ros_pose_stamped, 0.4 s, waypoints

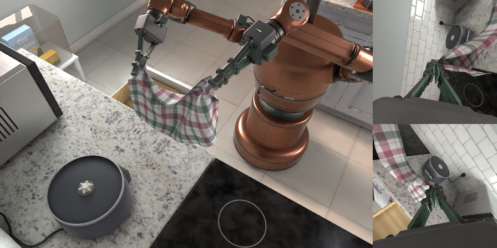R 842 -356 1174, 85 23 -47, 52 -39 76, 1. L 865 -48 1308, 91 -28 -31, -30 9 -95, 1. Camera 1342 188 1817, -50 -35 -79, -56 83 -1
right_pose: {position: {x: 0.8418, y: -0.3560, z: 1.1740}, orientation: {x: 0.683, y: 0.519, z: 0.477, w: 0.194}}
right_gripper: {position: 0.0014}
left_pose: {position: {x: 0.8651, y: -0.0485, z: 1.3084}, orientation: {x: -0.480, y: 0.651, z: -0.474, w: 0.348}}
left_gripper: {position: 0.0015}

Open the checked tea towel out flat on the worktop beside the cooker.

right_pose: {position: {x: 0.8789, y: -0.4431, z: 1.1903}, orientation: {x: 0.665, y: 0.496, z: 0.428, w: 0.358}}
right_gripper: {position: 0.0002}
left_pose: {position: {x: 0.8855, y: -0.0646, z: 1.2566}, orientation: {x: -0.454, y: 0.643, z: -0.505, w: 0.355}}
left_gripper: {position: 0.0000}
